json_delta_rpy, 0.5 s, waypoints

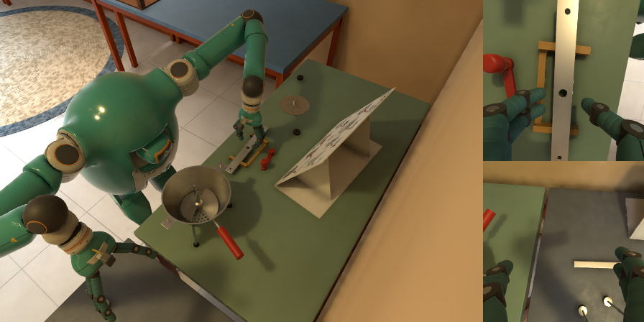R 497 -335 248, 51 10 -85, 21 -98 1, 126, tips 0 -75 146, 12 74 147, -12 74 147. L 326 286 55, 1 -12 -99, -99 -12 1, 45, tips 0 31 145, 12 -31 147, -12 -31 147. Base. Camera 850 -354 967, -41 47 -78, 77 64 -2

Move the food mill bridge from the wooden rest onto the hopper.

{"right": {"position": {"x": -0.4, "y": 0.4, "z": -0.2}, "rotation": {"roll": 0.5, "pitch": -0.4, "yaw": 0.6}, "thumb": {"thumb_x": 0.0, "thumb_y": 0.1, "thumb_z": 0.0}, "index": {"index_x": 0.0, "index_y": -0.1, "index_z": 0.0}, "middle": {"middle_x": 0.0, "middle_y": -0.1, "middle_z": 0.0}}, "left": {"position": {"x": 2.2, "y": -4.6, "z": -32.4}, "rotation": {"roll": 7.2, "pitch": 0.5, "yaw": 0.1}, "grip": 0.28, "thumb": {"thumb_x": 0.0, "thumb_y": -4.5, "thumb_z": 0.0}, "index": {"index_x": 0.0, "index_y": 4.5, "index_z": 0.0}, "middle": {"middle_x": 0.0, "middle_y": 4.5, "middle_z": 0.0}}, "base": {"forward": 0.0, "left": 0.2, "turn_left": 0.0}}
